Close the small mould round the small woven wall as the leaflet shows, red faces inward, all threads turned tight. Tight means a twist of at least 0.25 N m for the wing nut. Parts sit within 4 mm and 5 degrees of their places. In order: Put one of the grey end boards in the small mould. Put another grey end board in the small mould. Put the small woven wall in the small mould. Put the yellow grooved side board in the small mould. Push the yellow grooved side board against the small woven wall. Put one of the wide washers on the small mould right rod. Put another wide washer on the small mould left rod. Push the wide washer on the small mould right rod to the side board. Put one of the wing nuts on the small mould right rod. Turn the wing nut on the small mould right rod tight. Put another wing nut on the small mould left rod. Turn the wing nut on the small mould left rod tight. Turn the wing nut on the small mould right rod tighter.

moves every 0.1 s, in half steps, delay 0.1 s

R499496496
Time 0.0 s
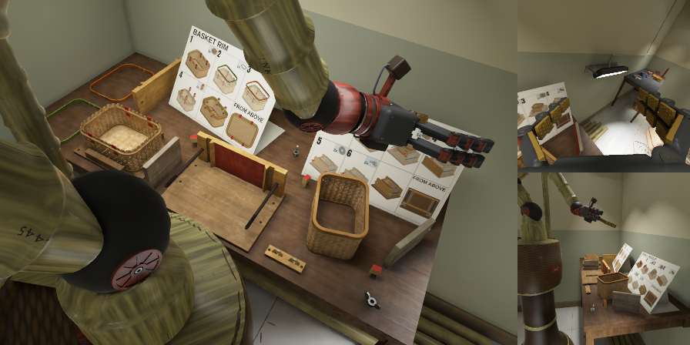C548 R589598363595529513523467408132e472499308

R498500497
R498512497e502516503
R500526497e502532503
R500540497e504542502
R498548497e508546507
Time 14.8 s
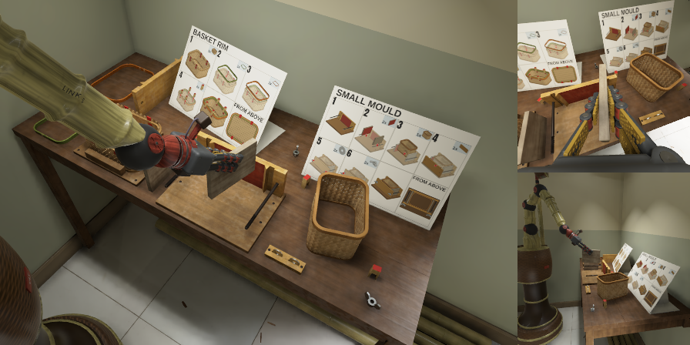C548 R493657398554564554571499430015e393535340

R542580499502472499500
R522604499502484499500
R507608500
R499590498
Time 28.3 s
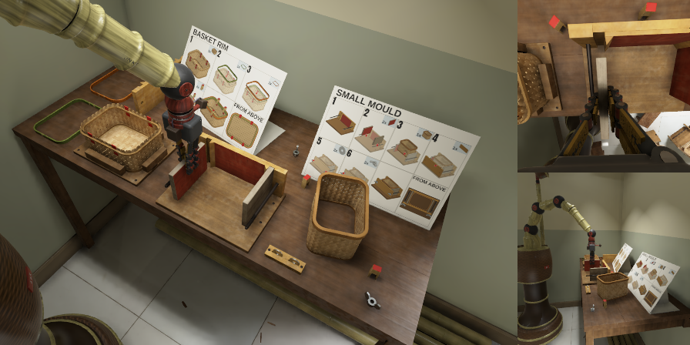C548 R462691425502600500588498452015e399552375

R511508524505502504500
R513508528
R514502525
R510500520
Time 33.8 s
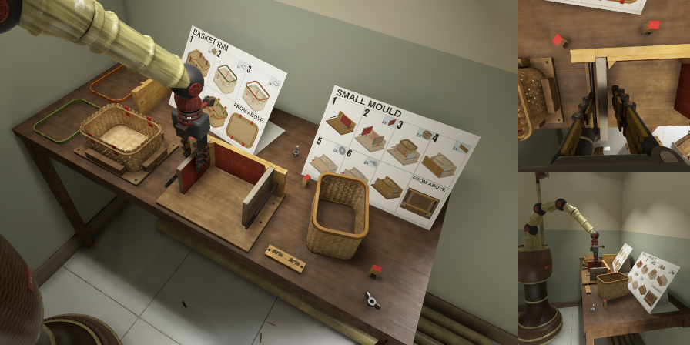C548 R466695433501600503588501452035e402558378

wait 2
R499472498
R500442497
R503412498499494498500
R508404491497482500500
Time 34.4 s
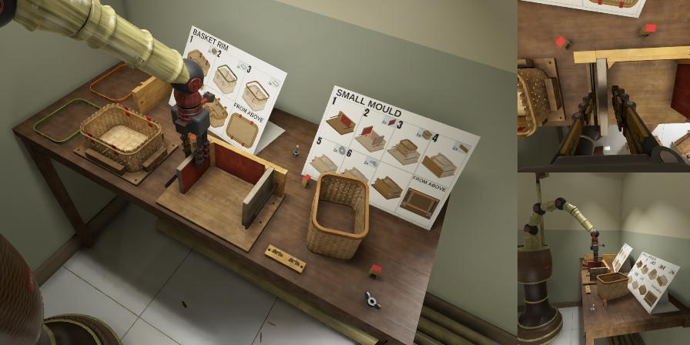C548 R466689433501600503588501452035e401555377

R525434486490452497500
R544474482484424495500
R553498480479412496500
R557498480478408497500
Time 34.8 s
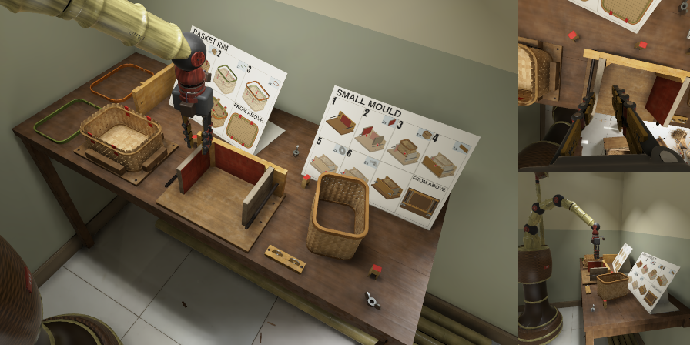C548 R471676431503600497598496483035e400551376

R553496478476408498500
R553492478477410500500
R554492479476410501500
R558492481473410500500
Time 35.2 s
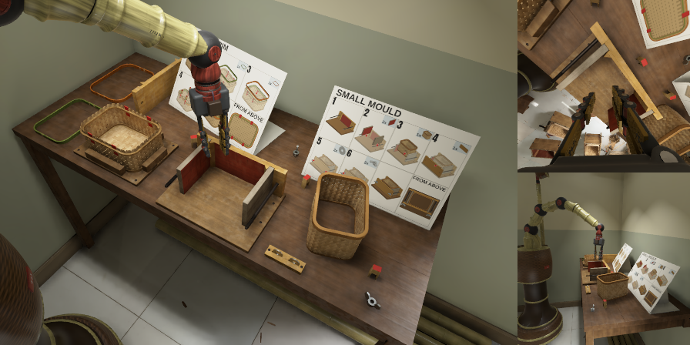C548 R483676427510598484587499549035e404556379

R560494483471410502500
R561494484471412504500
R561494484469412506500
R562492486466412505500
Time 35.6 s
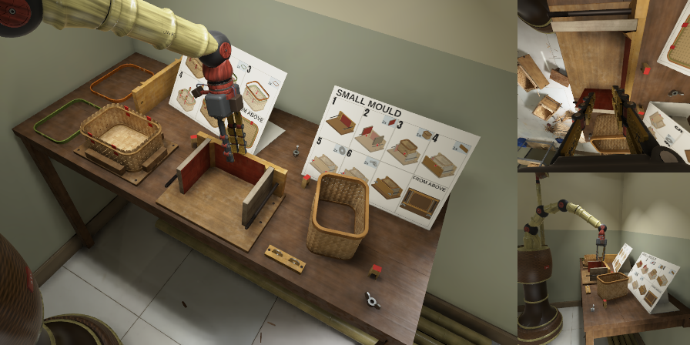C548 R496675423521594474539516591035e408561382

R560492487465414506500
R563492490463416508500
R566492491462416509500
R566494491459416508500
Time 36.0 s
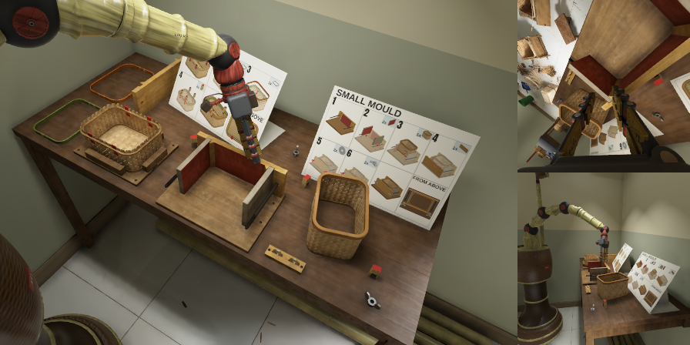C548 R510674421534588468477541588035e412566384

R566494491457416510500
R567494492456418511500
R568494494453420510500
R568496494452420509500
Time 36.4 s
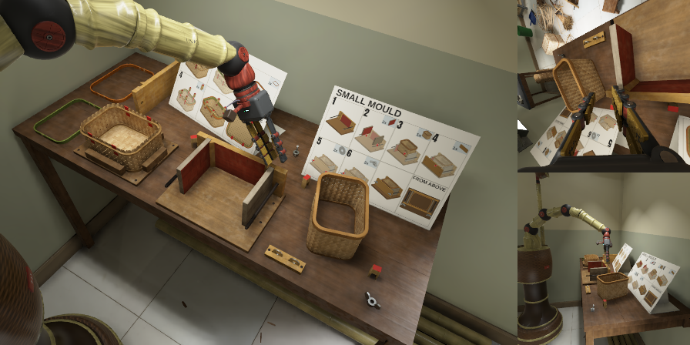C548 R523673420546582466435557550035e416572385

R566498495450422510500
R568498497450422510500
R566502498447422510500
R566504498446424508500
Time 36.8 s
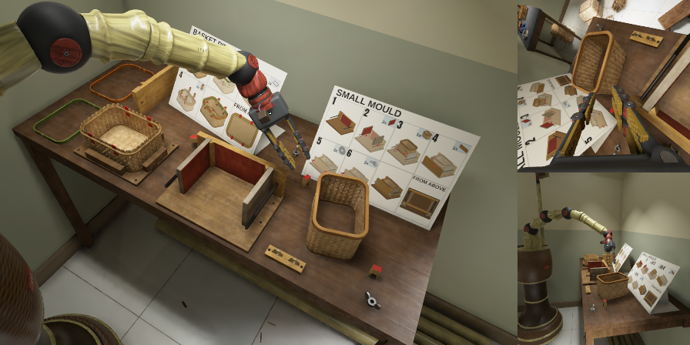C548 R540673420560573468420555475035e420578385

R566506498445426506500
R564506499445426506500
R556508498446432505500
R548506497454442502500
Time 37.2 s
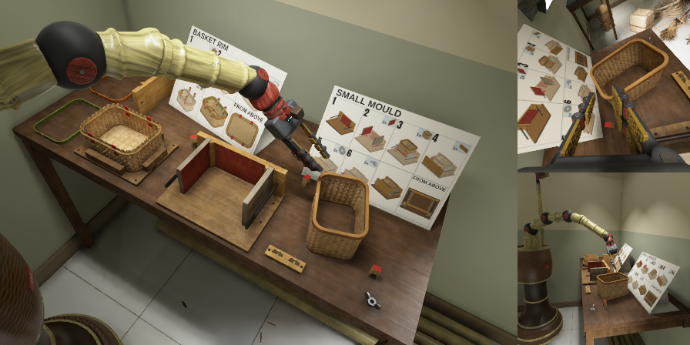C548 R554675420571566475447527419035e425585383

R533504498467458502500
R522500499478472501500
hold
R499498498499496498500
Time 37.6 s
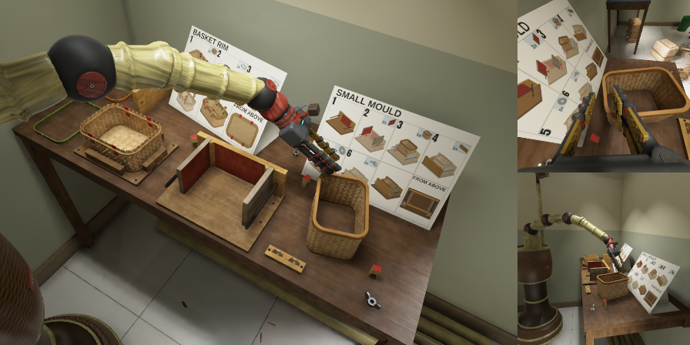C548 R563677420576562482476501403035e428589381

R498496497
hold
R500500493
R510510490500498500500
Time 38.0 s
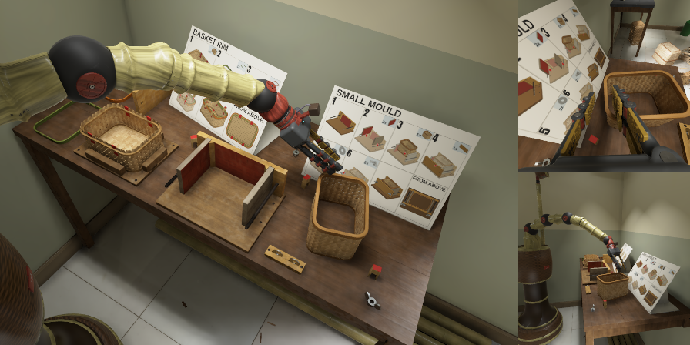C548 R563677420577561482478500402035e428589381

R521520484500496500500
R528530484
R530530487
R524526489
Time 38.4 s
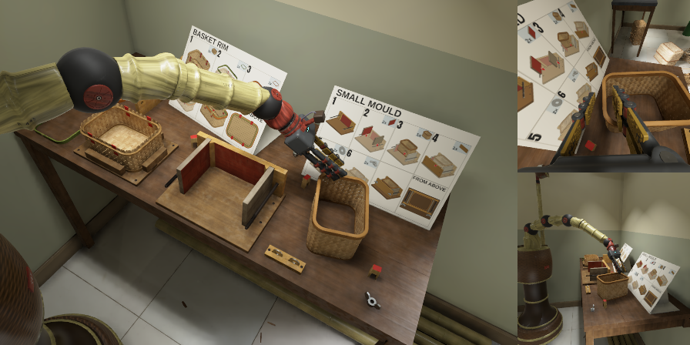C548 R568681418577561484479500402035e431595380

R517518492
R506506495
hold
hold
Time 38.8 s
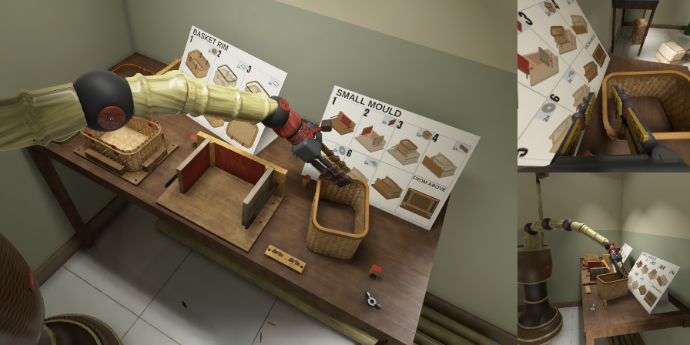C548 R572687417577562483479500402035e433604379

R496494495502500499465
R496496495
hold
hold
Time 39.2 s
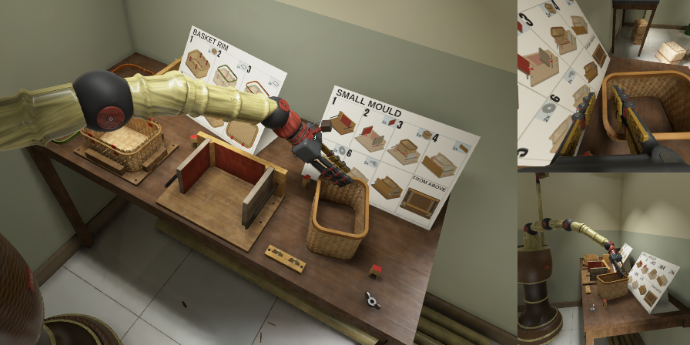C548 R572686417577561484479500402035e433603379

hold
hold
hold
hold
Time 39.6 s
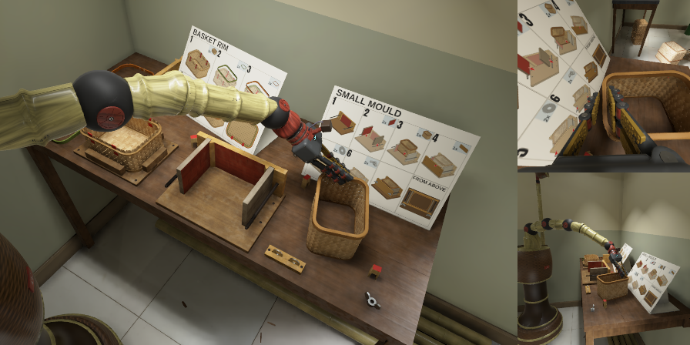C548 R572686417578561484479500402013e433603379

hold
hold
hold
hold
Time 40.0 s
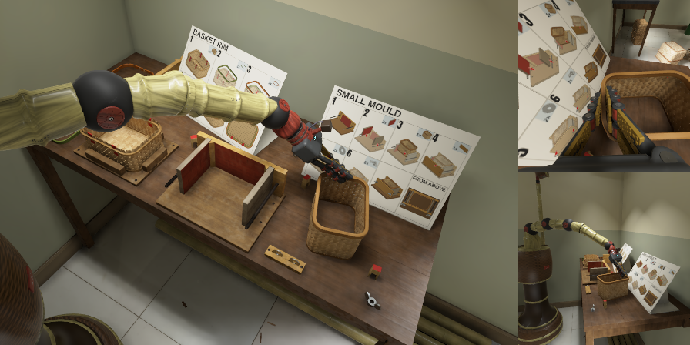C548 R572686417578561484479500402008e433603379

R495472496
R490446497498498501500
R473418508498488504500
R450408517498478507500
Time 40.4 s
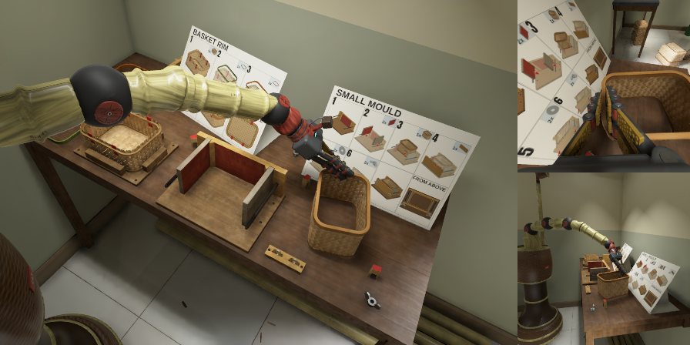C548 R572683417578561484480501402008e433598379

R434398522499472508500
R426400521497470510500
R417408520499466508500
R409422518500462507500
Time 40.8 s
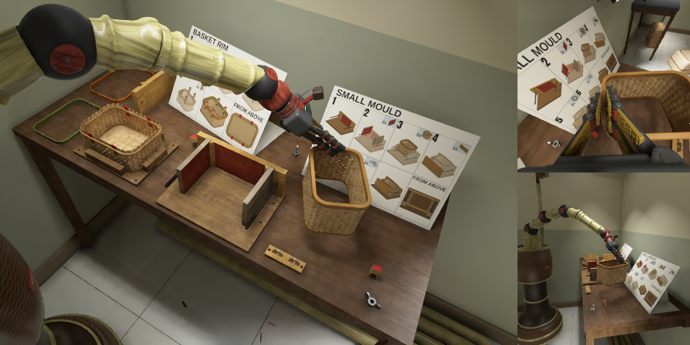C548 R560662423577564498499498400008e424570375

R396440515499460506500
R384460512499458506500
R376478508501456504500
R375490504502456503500
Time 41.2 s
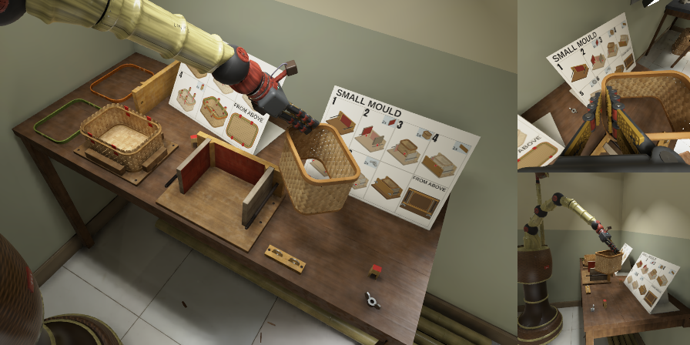C548 R538649427572567520528498404008e411547367

R378500501501458502500
R381504502501462502500
R380504503503464500500
R377506502503462498500
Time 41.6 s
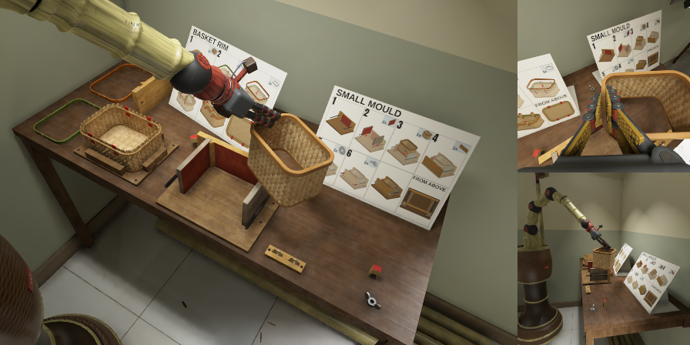C548 R513647429562567541555499417008e397537358

R373506500505462496500
R372504499505462496500
R378504497505464496500e465482476
R385506496505466496500e472484483
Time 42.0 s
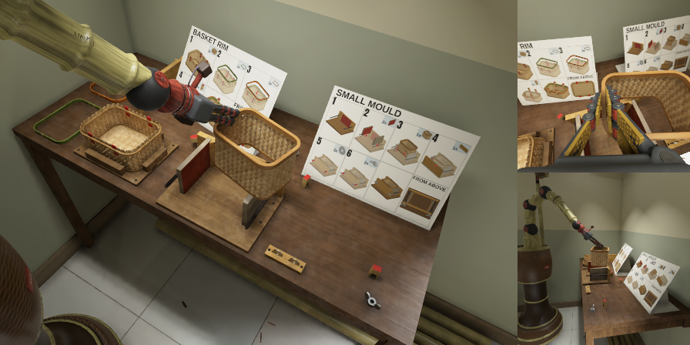C548 R490648429552565556573499432008e384534350

R409514498503472498500
R439522498502482499500
R469518498502490499500
hold
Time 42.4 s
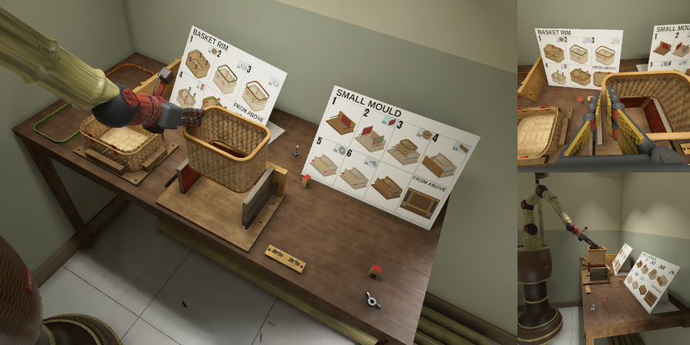C548 R468650429541562567586498449008e378532347

hold
hold
hold
hold
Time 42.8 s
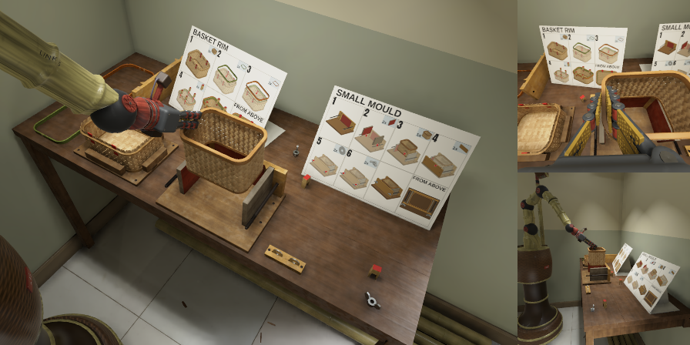C548 R466653429539561569587499451008e378532346

hold
R498498497
hold
R498496497
R499494498
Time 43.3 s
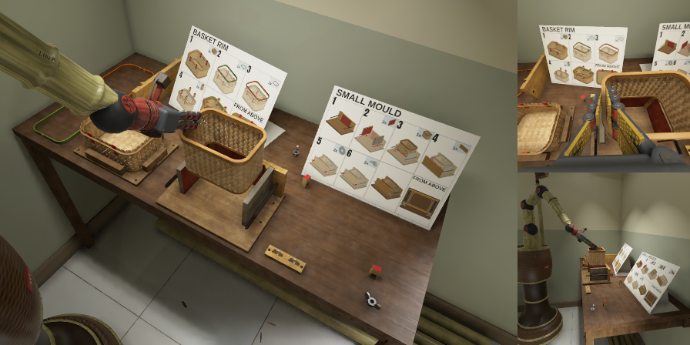C548 R466653429539561569587499451008e378532346

hold
hold
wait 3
R504506502501500502500
R508514507500500503500
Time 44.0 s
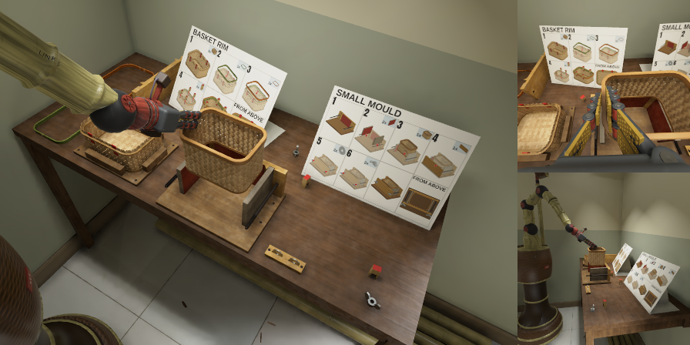C548 R466653429539561569587499451008e378532347

R506522505
R502524499
R498532494
R499540496
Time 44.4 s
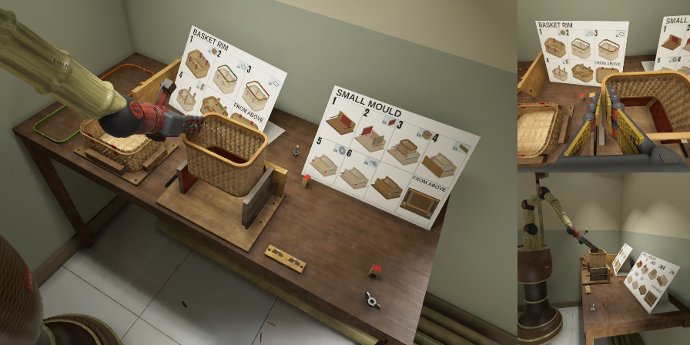C548 R467659431538562569587500452008e381535349

R498556497
R499564498
R499568498
R500562497
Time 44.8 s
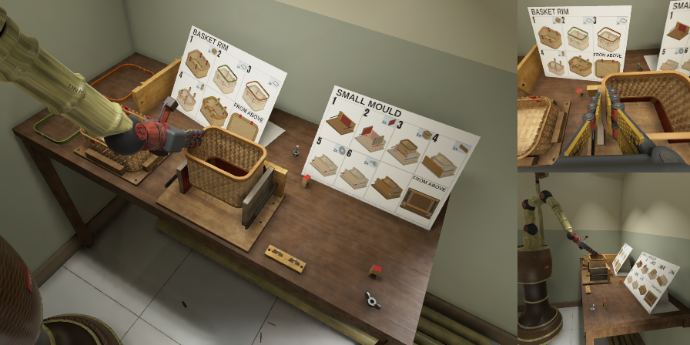C548 R467672431538562569588500452008e386543351

R498548497
R499532498
R499522498
R500516500
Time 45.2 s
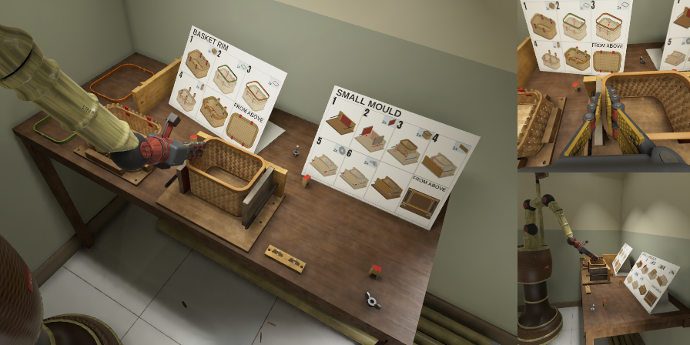C548 R467682431538562569587500452008e390551354

hold
hold
R499500498500500500517
hold
hold
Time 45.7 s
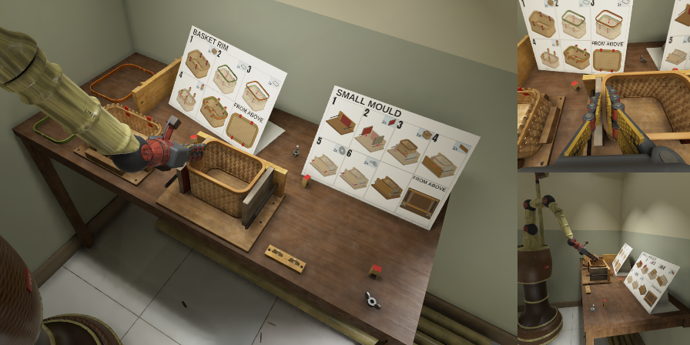C548 R467683431538562569587500452008e391553355

hold
hold
hold
hold
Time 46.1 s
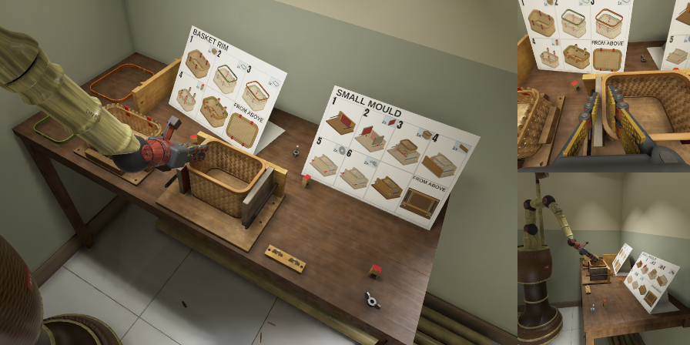C548 R467684432538562569587500452022e391553355

R499496496
hold
hold
hold
R499472498
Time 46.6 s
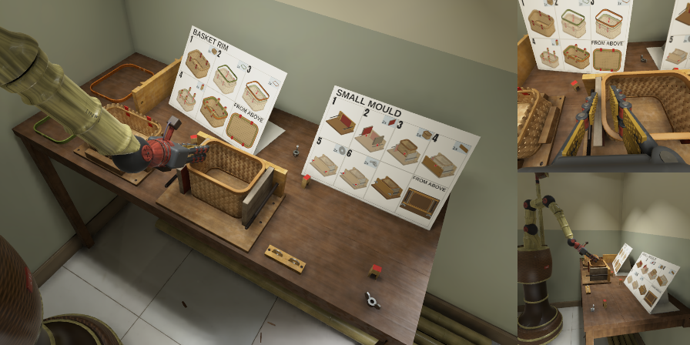C548 R468684431538562569587500452025e391553355

R497448500500500500513
R491432514497498502500
R482436536495498506500
R470460570491496512500
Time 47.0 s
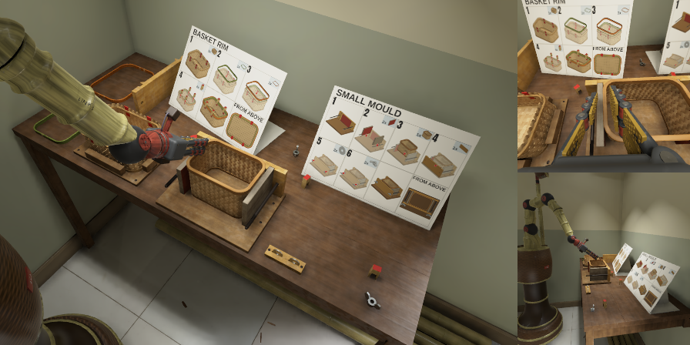C548 R467676433538563568588500452025e388547354

R456490598486494515500
R450506610485494514500
R447506610486498508500
R444502605489500506500
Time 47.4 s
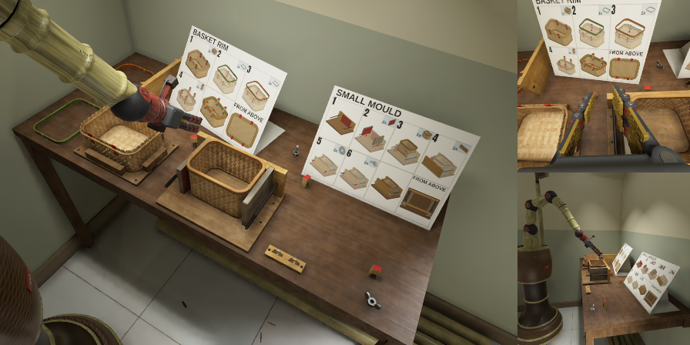C548 R459672452530572563589504454038e386542365

R444500602491500502500
R444504602494502499500
R444506602496504498500
R444506602498504494500
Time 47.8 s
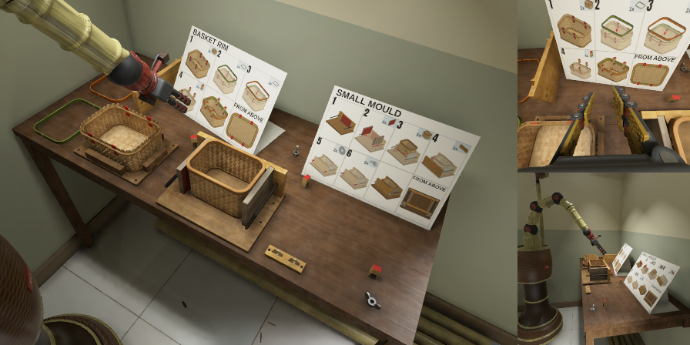C548 R449673472528577557589502454038e382543380

R442506603503504490500
R441508602508504491500
R440506600511504492500
R442506599514502489500
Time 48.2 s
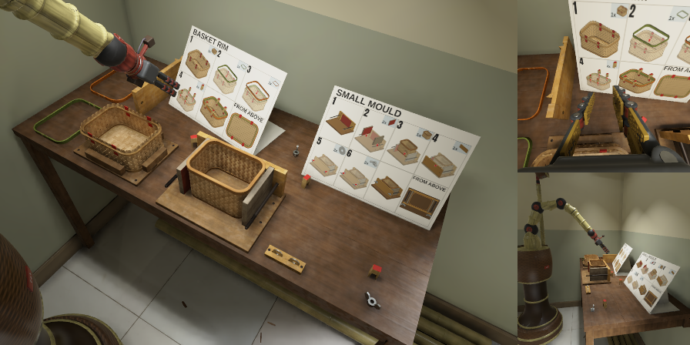C548 R435676499535575556587498450038e373554390

R442508596517500490500
R442508593521498492500
R446510588524498492500
R458516564521498494500
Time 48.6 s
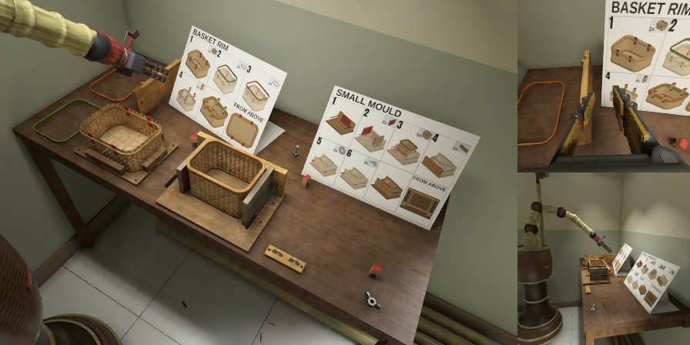C548 R423678521540566564586497449038e364575393

R473520538515498496500
R489512516
hold
hold
